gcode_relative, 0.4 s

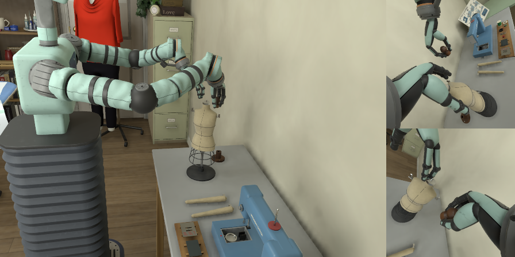R 612 -154 406, 0 0 -100, 71 70 0, 14, tips 13 24 105, 18 54 105, 3 49 106. L 536 -27 405, 1 -2 -100, -72 69 -3, 78, tips 13 6 104, 18 -84 106, 3 -85 106. Base. Camera 236 -1281 860, 22 87 -43, 97 -22 6

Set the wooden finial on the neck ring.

T1 G91 G1 X-0.1 Y0.7 Z0.1 A0.0 B0.0 C0.0 S0.4
T2 G91 G1 X-44.1 Y10.5 Z-25.9 A-11.8 B3.3 C7.6 S80.6
T2 M100 (index) 0.1 -3.5 -1.1
